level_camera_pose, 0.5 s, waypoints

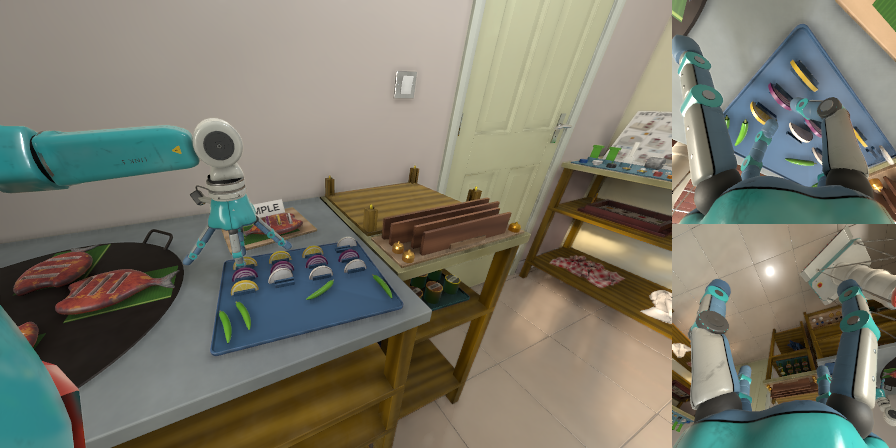R 435 -90 -163, 0 100 0, -77 0 64, 126, tips 0 -73 123, 72 0 123, 0 72 123, -72 0 123. L -185 276 403, 0 100 0, -30 0 95, 24, tips 0 18 123, 92 0 112, 0 -19 123, -91 0 113. Base. Head 40 27. Camera 334, 0 45 89, 100 0 0
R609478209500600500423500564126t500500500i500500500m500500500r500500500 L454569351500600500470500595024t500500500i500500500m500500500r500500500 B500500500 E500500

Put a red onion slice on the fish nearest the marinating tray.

L454576350500600500470500595004t500490500i504500497m500511500r494500495
